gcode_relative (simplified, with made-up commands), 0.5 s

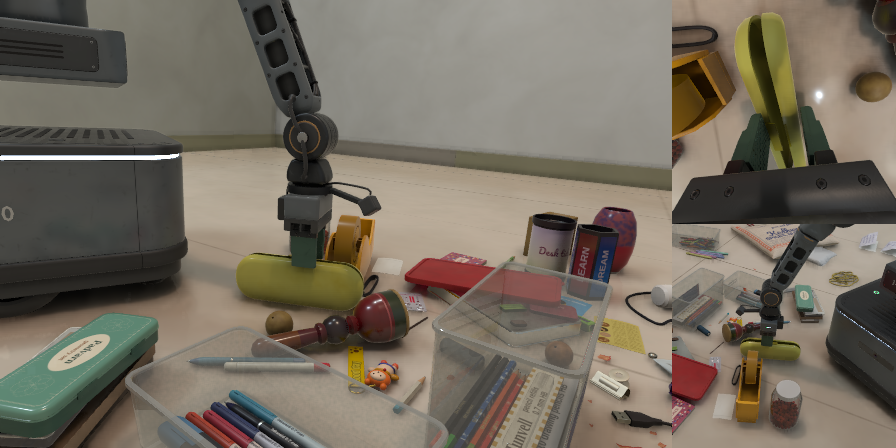R 415 -322 87, 0 -1 -100, -65 -76 0, 36. Camera 130 -930 311, 47 85 -25, 88 -47 5

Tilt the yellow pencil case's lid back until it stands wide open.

G91 G1 X-0.1 Y0.4 Z-4.7 A-0.1 B0.4 C0.0 S19.5
